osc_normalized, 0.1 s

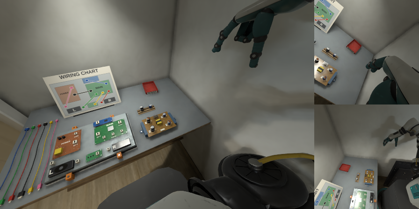R 261 -369 521, 0 1 -100, 100 0 0, 96, tips 15 -12 123, 24 105 124, 6 106 125, -10 40 69, -21 39 62. Base. Head -25 45. Camera 71 -40 636, 63 -30 -72, -42 -91 0

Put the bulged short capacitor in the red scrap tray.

[0.004, -0.017, -0.010, 0.005, 0.002, 0.000, -1.00, 0.000, 0.000, 0.000, 0.000, 0.000, 0.000, 0.000, 0.000, 0.000, 0.000, 0.000, 0.000, 0.000, 0.000, 0.000, -0.007, 0.061, -0.023, 0.000, 0.000]
